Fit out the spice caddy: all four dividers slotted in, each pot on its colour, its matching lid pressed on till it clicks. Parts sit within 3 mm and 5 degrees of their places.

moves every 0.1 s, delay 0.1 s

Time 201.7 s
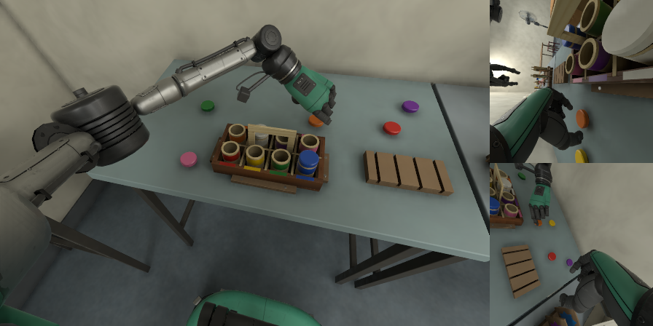C555 R606558315516598507464500593030t515516624i515578626m507544574r490540566l479539559e625514207 L543597356547582534441500581030t515485624i515422626m506457574r491460566l478461560e446554307

L500510499
L500505500
hold
hold
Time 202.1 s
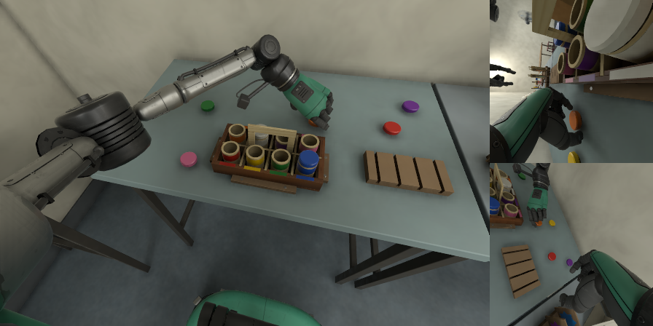C555 R606558315516598507464500593030t515516624i515578626m507544574r490540566l479539559e625513207 L543601355547582534441500581030t515485624i515422626m506457574r491460566l478461560e447556306

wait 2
Lt500497500i500503500
L500500500t500495500i500506500
hold
Lt500496500i500506500
Lt500496500i500506500
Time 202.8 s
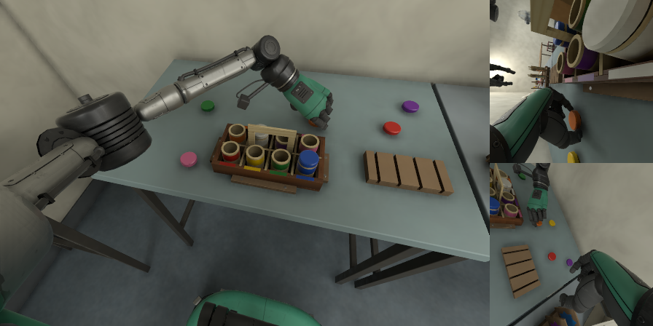C555 R606558315516598507464500593030t515516624i515578626m507544574r490540566l479539559e625514207 L543601356547582534441500581024t515481624i515427626m506457574r491460566l478461560e447556306

Lt500501500i500502500
Lt501495499i501506498m500500499l500500499
Lt501489498i501511497m500500497r500500497l501500497
L500499500t501485497i501514496
